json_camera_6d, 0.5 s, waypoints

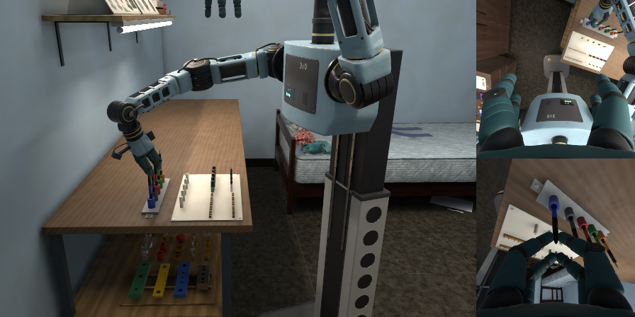R -279 33 1269, 28 76 58, -62 -32 71, 3, tips 19 -9 131, 19 10 131, -19 7 131, -19 -5 131. L -39 -356 941, 0 94 35, -32 -33 89, 112, tips 19 66 131, 19 -66 131, -19 -66 131, -19 66 131. Base. Camera 614, 0 -94 -35
{"right": {"position": [-0.279, 0.033, 1.269], "rotation": [-0.729, 0.562, -0.389, -0.625, -0.317, 0.714], "gripper": 0.003, "thumb": [0.019, -0.009, 0.131], "index": [0.019, 0.010, 0.131], "middle": [-0.019, 0.007, 0.131], "ring": [-0.019, -0.005, 0.131]}, "left": {"position": [-0.039, -0.356, 0.941], "rotation": [-0.947, 0.112, -0.301, -0.321, -0.329, 0.888], "gripper": 0.112, "thumb": [0.019, 0.066, 0.131], "index": [0.019, -0.066, 0.131], "middle": [-0.019, -0.066, 0.131], "ring": [-0.019, 0.066, 0.131]}, "base": [0.000, 0.000, 0.000]}

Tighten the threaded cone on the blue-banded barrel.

{"right": {"position": [-0.280, 0.040, 1.253], "rotation": [-0.714, 0.164, 0.680, 0.616, -0.315, 0.722], "gripper": 0.000, "thumb": [0.019, -0.005, 0.130], "index": [0.019, 0.002, 0.128], "middle": [-0.019, 0.002, 0.129], "ring": [-0.019, 0.001, 0.128]}, "left": {"position": [-0.039, -0.356, 0.942], "rotation": [-0.947, 0.113, -0.301, -0.321, -0.329, 0.888], "gripper": 0.112, "thumb": [0.019, 0.066, 0.131], "index": [0.019, -0.066, 0.131], "middle": [-0.019, -0.066, 0.131], "ring": [-0.019, 0.066, 0.131]}, "base": [0.000, 0.000, 0.000]}
